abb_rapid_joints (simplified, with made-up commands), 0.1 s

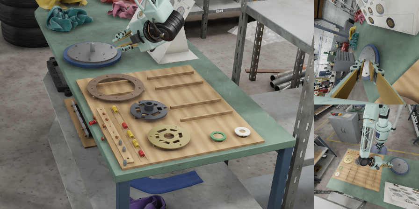R joints -33 58 86 54 78 -67, 522 645 114, -73 46 -50, 51 -12 -85, 20. Torso joints 164. Base. Camera 1235 -1117 919, -26 83 -50, 95 32 4
MoveAbsJ [-33.4,58.0,86.3,53.7,78.5,-67.0], v10, fine, tool0;
g_MoveTo 20.0;
Set_torso [164.1];
Set_base [0.0,0.0,0.0];

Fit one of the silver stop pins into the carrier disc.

MoveAbsJ [-31.0,54.9,89.2,49.0,75.1,-66.4], v300, fine, tool0;
